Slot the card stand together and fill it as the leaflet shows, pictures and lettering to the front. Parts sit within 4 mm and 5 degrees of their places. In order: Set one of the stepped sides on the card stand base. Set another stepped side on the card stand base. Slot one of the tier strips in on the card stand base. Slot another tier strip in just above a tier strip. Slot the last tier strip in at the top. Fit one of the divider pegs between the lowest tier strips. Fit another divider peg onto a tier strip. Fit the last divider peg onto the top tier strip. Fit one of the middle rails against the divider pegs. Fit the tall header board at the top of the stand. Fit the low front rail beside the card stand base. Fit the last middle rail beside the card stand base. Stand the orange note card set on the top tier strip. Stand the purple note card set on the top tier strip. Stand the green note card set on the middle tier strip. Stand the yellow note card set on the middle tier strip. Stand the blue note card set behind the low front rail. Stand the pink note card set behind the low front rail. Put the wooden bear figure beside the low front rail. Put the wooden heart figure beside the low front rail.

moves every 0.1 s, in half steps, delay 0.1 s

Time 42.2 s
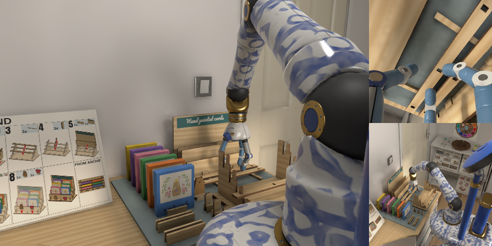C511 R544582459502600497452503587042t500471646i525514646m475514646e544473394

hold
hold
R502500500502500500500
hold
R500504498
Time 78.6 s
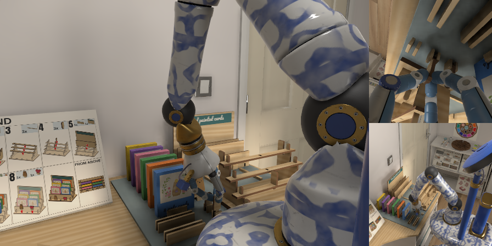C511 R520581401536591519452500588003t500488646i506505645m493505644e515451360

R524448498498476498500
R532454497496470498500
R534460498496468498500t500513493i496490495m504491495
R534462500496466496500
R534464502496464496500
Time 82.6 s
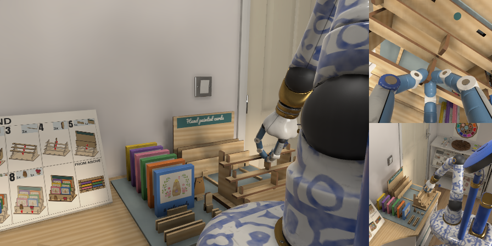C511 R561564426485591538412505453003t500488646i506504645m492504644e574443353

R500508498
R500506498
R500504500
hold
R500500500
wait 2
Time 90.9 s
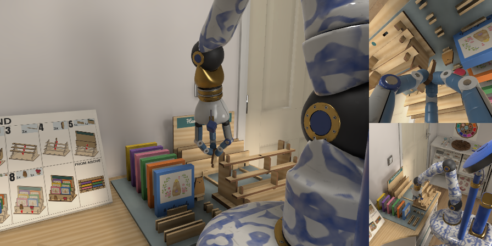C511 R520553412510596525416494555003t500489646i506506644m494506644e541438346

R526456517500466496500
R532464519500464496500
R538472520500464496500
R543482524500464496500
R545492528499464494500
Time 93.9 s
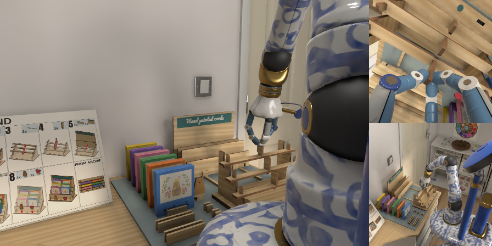C511 R557556434495597524412507454003t500489646i506506644m494506644e557442358

R500508500
R500508500
R500506500
R500504500
R500504500
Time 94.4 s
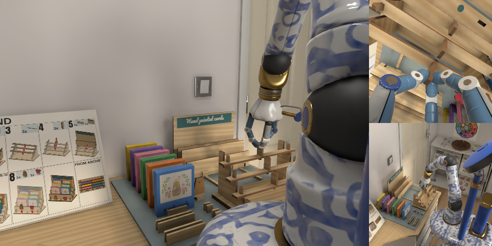C511 R557557434495597524412507454003t500489646i506506644m494506644e557442359

hold
R500500500
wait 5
R500498500t500507496i496496497m505496497
Rt500501500i499500500m501500500
R502498500t500499500i501500500m499500500
R502498498t500499500i501501500m498501500
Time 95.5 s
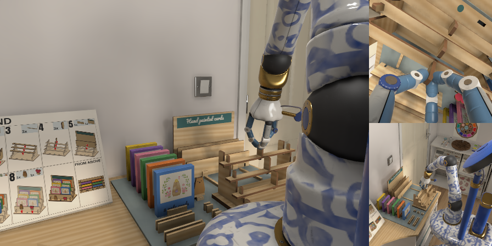C511 R557557434495597524412507454005t500488647i506507644m493507644e557442359

R502498496t500498499i502501499
R502496496m498501500
R502496498t500498500
R502496498t500498500i502500501m498500500
Ri504501502m497500501
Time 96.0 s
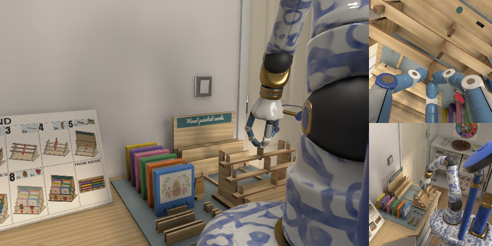C511 R557557433495597524412507454010t500485646i508508643m491508644e557442358

Rt500498501i505501503m496501502
Ri505501502m496501502
hold
R500496500m498500501
R500478496
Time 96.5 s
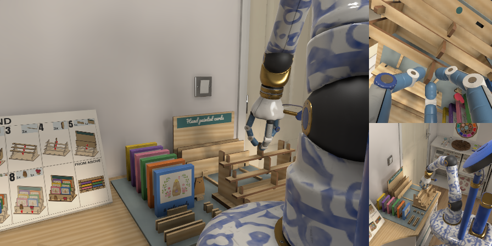C511 R557556433495597524412507454018t500483647i514509646m486508646e557442358

R497462494500502500500
R489468507500514502500
R479482528500526502500t500498499i502501500m498501500
R470496541498532502500
R466502544500536502500m498501500
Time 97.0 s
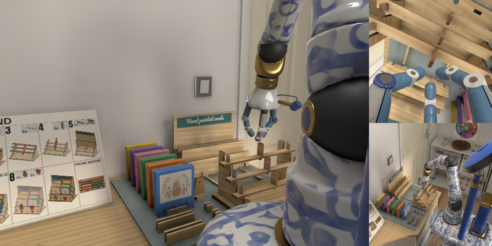C511 R554550436497597524406506466020t500482646i515509646m485509647e555440355

R466508544500538502500
R468512543500538504500
R468514543502536504500
R468514543502536502500
R468514543500538502500
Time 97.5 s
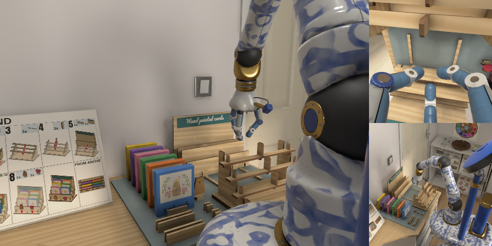C511 R545552448503597524400503501023t500480646i516510646m483509647e548445365

R466514544500538504500
R468514543502536504500
R468516543502538502500
R468516543502536502500
R468516543502536502500
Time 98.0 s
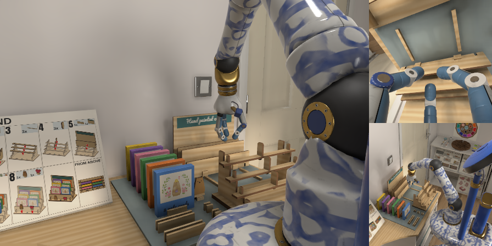C511 R536557460509597521407501537023t500480646i516510646m483509647e538454376

R470514543500536502500
R468514543500538504500
R466516544502538504500
R468516543502536502500
R468516543502536502500
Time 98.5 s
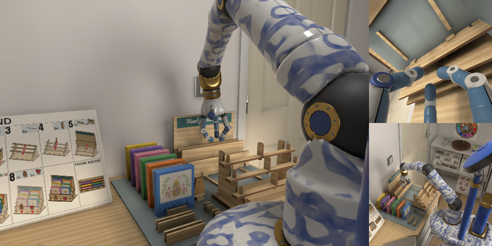C511 R528561472514598517426499567023t500480646i516510646m483509647e529467386

R470518543502536504500
R470518543502534504500
R474518539500532502500
R484512522500520502500
hold
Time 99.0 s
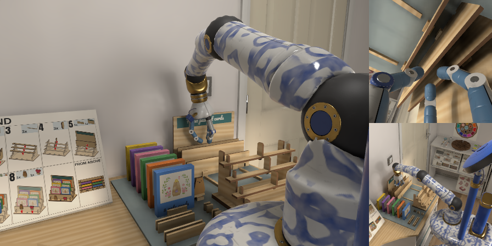C511 R520566483517598512451498587023t500480646i516510646m483509647e523486397

hold
hold
R498516500
R500532500
R500536500
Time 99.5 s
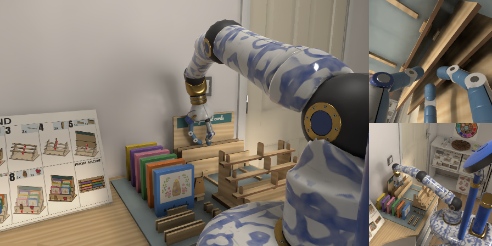C511 R520568483517598512452497588023t500480646i516510646m483509647e523488397

R500532500
R500518500
hold
hold
Rt500502500i498499500m503499500
R500500500t500504500i496498500m505497500
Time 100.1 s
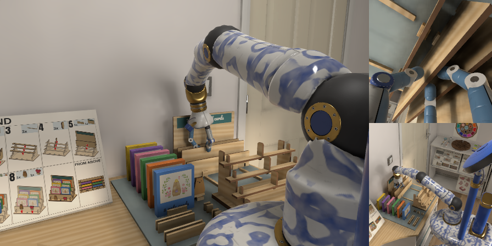C511 R520573483517598512452497588023t500480646i516510646m483509647e523491398

hold
Rt500504500i496497500m505497499
Rt500504500i496497500m505497499
Rt500504500i496497500m504498500
Rt500499500i496497500m499500500
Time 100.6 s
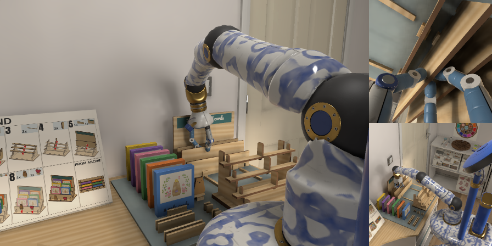C511 R520573483517598513452497588011t500486646i512507647m489506646e523491398

Ri495497500m499500500
Ri495497500
Ri496498499
Rt500511495i487492491m513492492
Rt500521488i476486479m525486481
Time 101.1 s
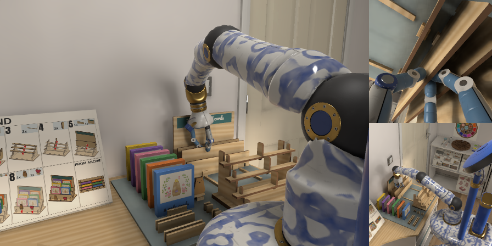C511 R520573483517598513452497588008t500484647i506504647m490506647e523491398

Rt500527482i471482470m531482472
Rt500526484m529484474
Rt500525484i472483472
hold
hold
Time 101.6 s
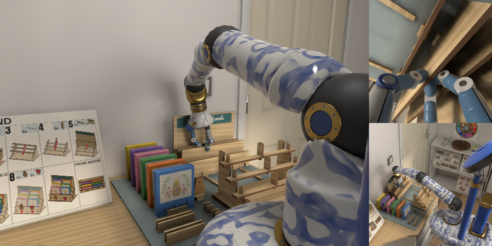C511 R520574483517598512452497588000t500488645i503503645m494504644e523491398

hold
hold
hold
R500474500
R500446500
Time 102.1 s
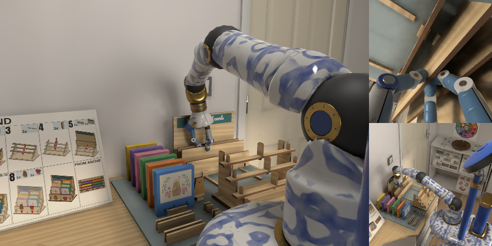C511 R520574483517598512452497588000t500488645i503503645m494504644e523491398

R500434498
R502430496
R508426483502498498500
R515422468504496496500
R525428447502496496500
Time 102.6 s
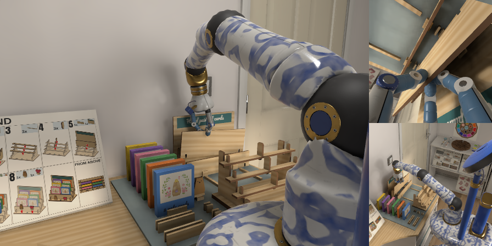C511 R520556482517598513451496587000t500488645i503503645m494503644e524481394

R533436432500498496500
R538444422499498494500
R542448415497500494500
R543452413
R542458417496502496500
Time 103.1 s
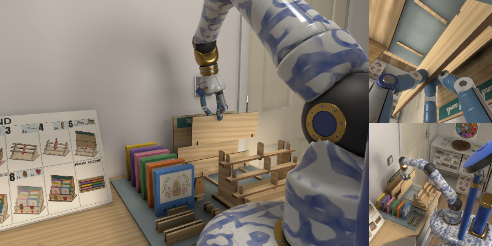C511 R530539463520597516449497586000t500488645i503503645m494503644e527457376

R535466430
R529474447498502496500
R515486470
hold
R500500500498500498500
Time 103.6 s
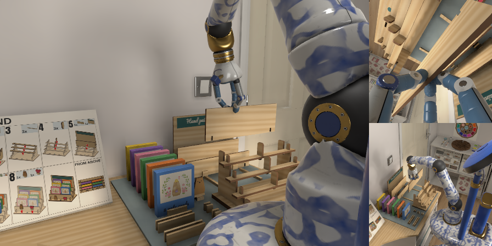C511 R538531447522596515449499586000t500488645i503503645m494503644e532445361

R500500500498500498500
hold
R502498498
R510492481
R522484462
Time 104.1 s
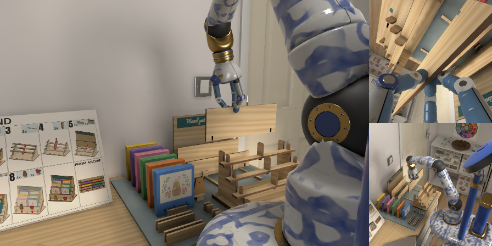C511 R538532446523596513449500586000t500488645i503503645m494503644e532446362

R532478442500500498500
R537480432
R534492436
R531506447
R524522461
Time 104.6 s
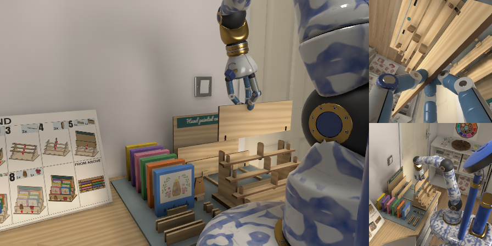C511 R547528432523596514449500586000t500488645i503503645m493503644e540439348

R517534472
R510540485
R506540495500500500500
R502524500
hold
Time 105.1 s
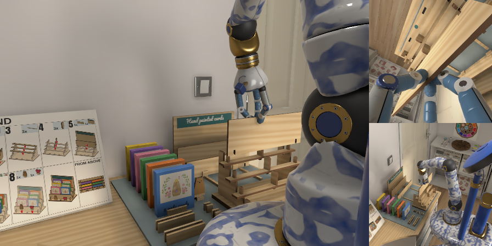C511 R551537425524596513449500586000t500488645i503503645m493503644e541438346

hold
hold
hold
R496502502
R495504507
R495506509
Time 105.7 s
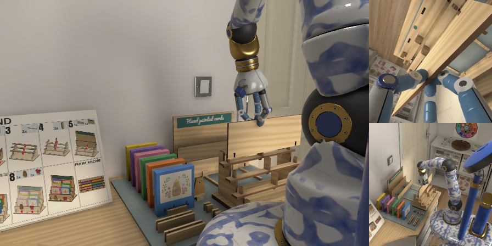C511 R551538425523596514449500586000t500488645i503503645m493503644e541438347

R497506506
R498508502
R500508502
R500510502
R500510500
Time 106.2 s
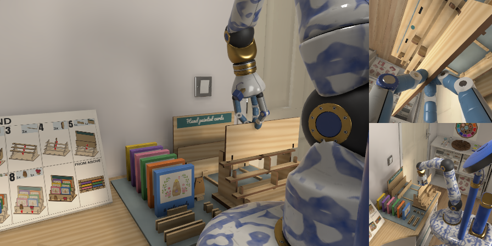C511 R550540427523596513449500586000t500488645i503503645m493503644e540439349

R500510498
R500510498
R500510500
R500510500
R500508500
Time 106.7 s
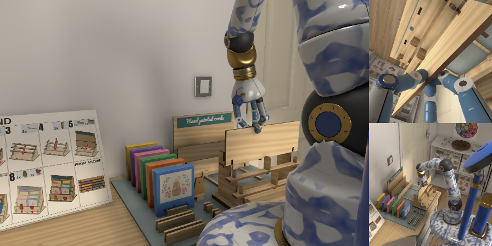C511 R550544427523596513449500586000t500488645i503503645m493503644e539439350

R500510500
R500510500
R500510500
R500510500
R500510500
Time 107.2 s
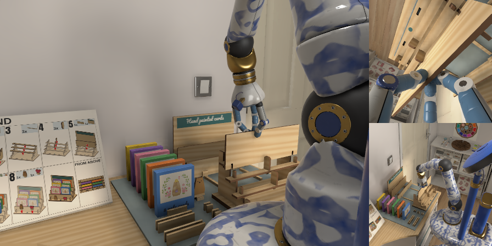C511 R550547427523596513449500586000t500488645i503503645m493503644e538440352

R500510500
R500510500
R500510500
R500510500
R500510500
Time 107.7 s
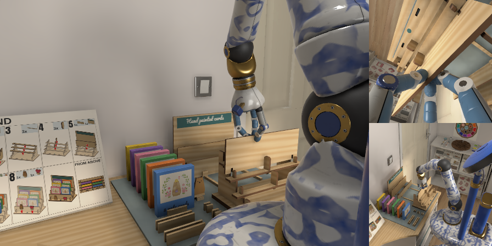C511 R550550427523596513449500586000t500488645i503503645m493503644e537441354

R500510500
R500510500
R500510500e488504505
R500510500
R500510500
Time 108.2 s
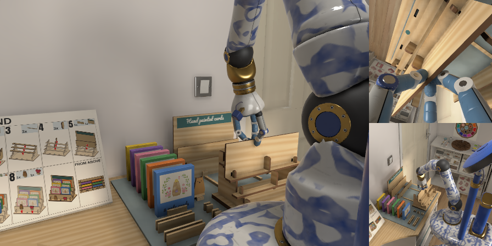C511 R550553427523596513449500586000t500488645i503503645m493503644e536442355

R502510498
R500508498
R500508500
R500510500
R500510500
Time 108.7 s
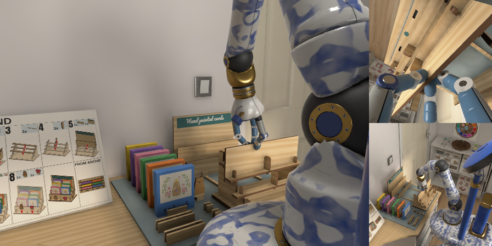C511 R550556427523596513449500586000t500488645i503503645m493503644e534443357

R500508500
R500508500
R500510500
R500510500
R500510500
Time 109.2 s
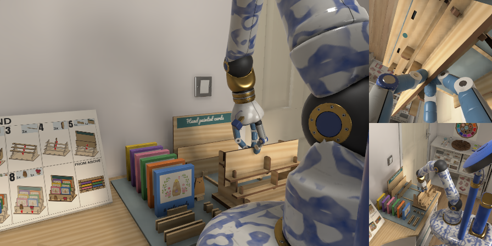C511 R550559427523596513449500586000t500488645i503503645m493503644e533444359

R500510500
R500508500
R500498500
hold
R500500500
